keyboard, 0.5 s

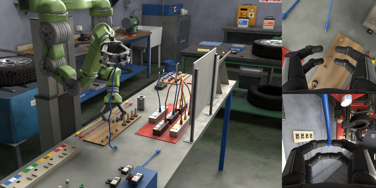R -82 254 1068, 32 28 -91, 94 1 33, 9, tips 19 -13 130, 18 13 130, -18 6 129, -18 -5 128. L -137 637 1352, 3 89 -46, -100 0 -6, 27, tips 18 22 131, 18 -22 130, -18 -21 130, -18 22 131. Base. Camera 720, 0 34 94, 100 -1 0

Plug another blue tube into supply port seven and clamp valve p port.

R> d5 r26 w8 k1 q2 x9 thumb -1 -6 5 index 0 9 8 middle 0 7 8 ring 0 -9 8 L> f1 w1
